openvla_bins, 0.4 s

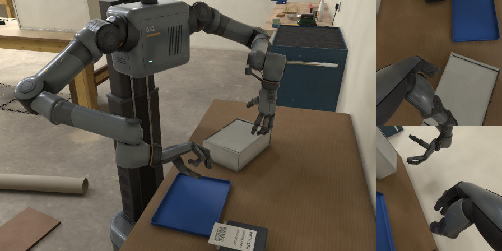R 40 130 985, 71 68 19, 67 -74 12, 26, tips 17 26 124, 25 68 125, 6 68 125, -13 40 67. L 245 -27 1263, -31 50 81, -16 -86 48, 96, tips 17 13 122, 29 -104 124, 6 -107 125, -18 -107 121. Base. Camera 741, -2 -88 -47

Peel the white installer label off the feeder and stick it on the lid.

117 173 68 178 186 143 70 128 128 128 128 128 128 128 128 128 128 128 128 137 117 149 94 169 168 255 128 128 128 128 128 128 128 128 128 128 128 128 128 128 128
